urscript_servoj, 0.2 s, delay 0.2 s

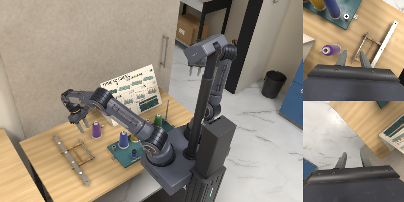R joints -10 9 -36 96 -14 68 19, 388 -410 282, 0 0 -100, 64 77 0, 43. L joints 23 45 4 68 -19 85 11, 474 385 145, -36 -16 -92, -39 92 -1, 40. Torso joints 573. Base. Camera -703 925 1436, 57 -51 -64, -62 -78 7
servoj([-0.1727, 0.1642, -0.6212, 1.6748, -0.2422, 1.1903, 0.3369]) # right
rq_move(156) # right
servoj([0.4049, 0.7861, 0.0673, 1.1800, -0.3314, 1.4793, 0.1964]) # left
rq_move(163) # left
set_torso([0.573])
set_base([0.000, 0.000, 0.0000])

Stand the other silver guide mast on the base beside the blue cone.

servoj([0.4126, 0.9735, 0.0473, 1.0273, -0.4459, 1.6057, -0.0378]) # left
